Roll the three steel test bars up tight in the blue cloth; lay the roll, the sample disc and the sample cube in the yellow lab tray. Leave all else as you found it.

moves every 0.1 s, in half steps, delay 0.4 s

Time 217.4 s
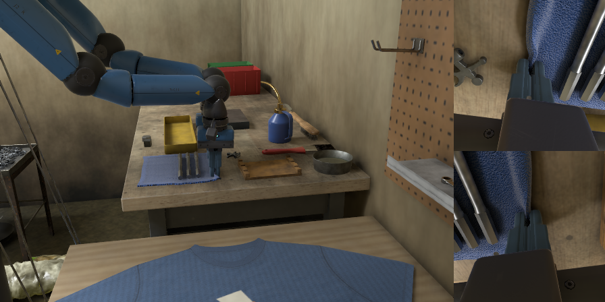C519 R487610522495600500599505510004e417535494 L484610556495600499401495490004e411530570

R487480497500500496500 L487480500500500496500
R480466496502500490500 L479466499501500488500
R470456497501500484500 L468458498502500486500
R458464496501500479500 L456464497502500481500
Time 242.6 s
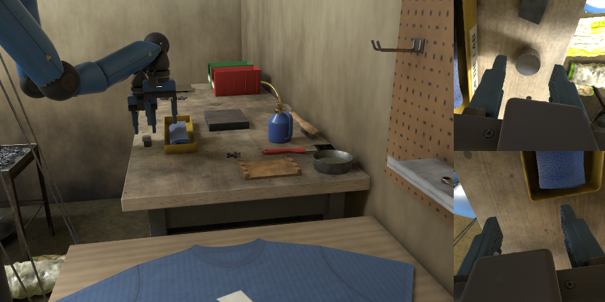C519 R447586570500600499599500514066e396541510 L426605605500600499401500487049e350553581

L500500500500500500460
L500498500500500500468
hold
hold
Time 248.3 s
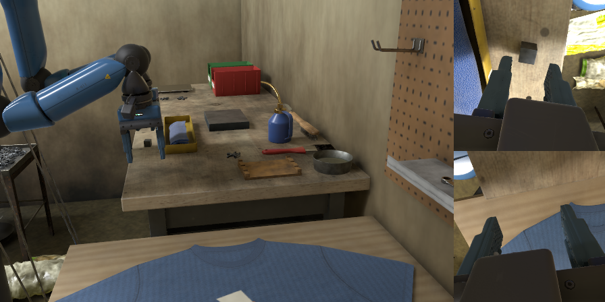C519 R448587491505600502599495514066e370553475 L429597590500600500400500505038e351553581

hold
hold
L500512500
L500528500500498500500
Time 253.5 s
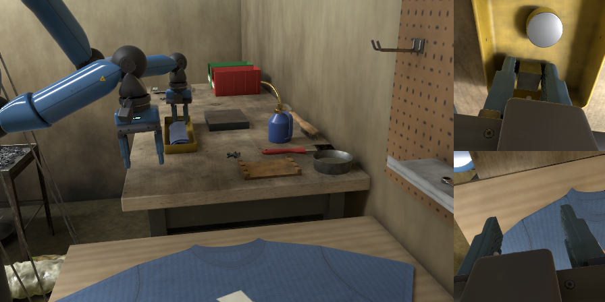C519 R448587485505600501599495514066e370553475 L452609650500600500400500502031e386543605

L477416485
L453422468
L436442456
L442462460
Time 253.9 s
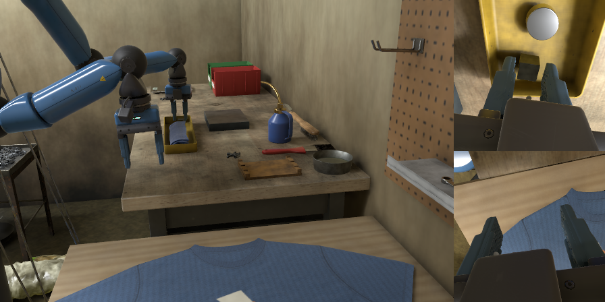C519 R448587485505600501599495514066e370553475 L451603650500600500400500502031e385543605

L460476473
L480488488
hold
hold
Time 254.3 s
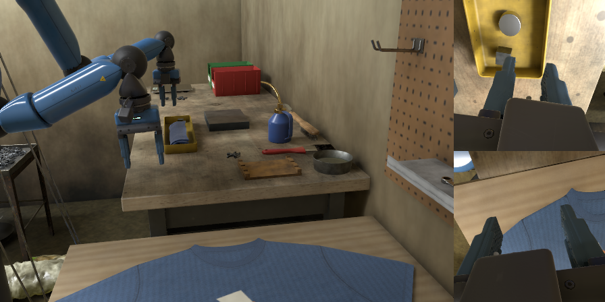C519 R448587485505600501599495514066e370553475 L441588643500600500400500502031e378547600

hold
hold
hold
hold
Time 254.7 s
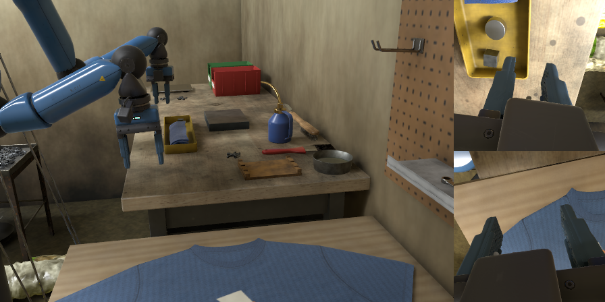C519 R448587485505600501599495514066e370553475 L437586641500600500400500502031e374549597

hold
hold
hold
hold
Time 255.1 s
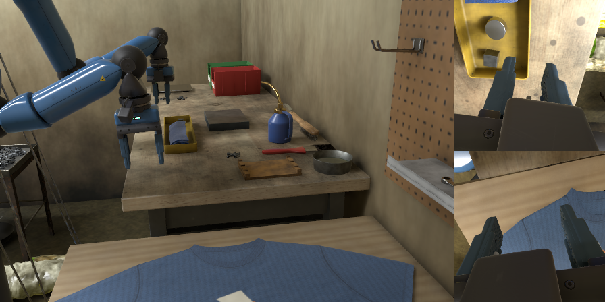C519 R448587485505600501599495514066e370553475 L437586641500600500400500502031e374549597

hold
hold
hold
hold
hold
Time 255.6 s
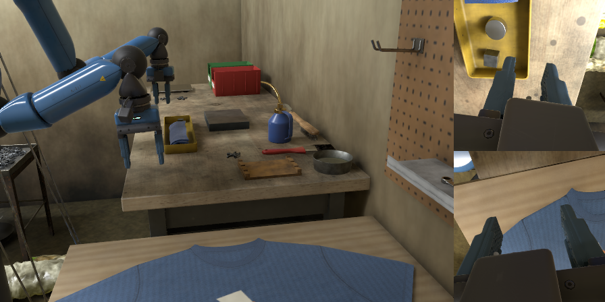C519 R448587485505600501599495514066e370553475 L437586641500600500400500502031e374549597

hold
hold
hold
hold
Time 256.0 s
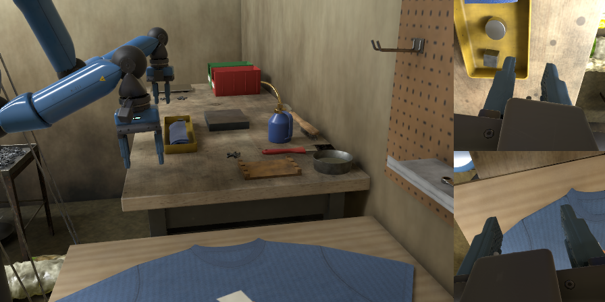C519 R448587485505600501599495514066e370553475 L437586641500600500400500502031e374549597

done
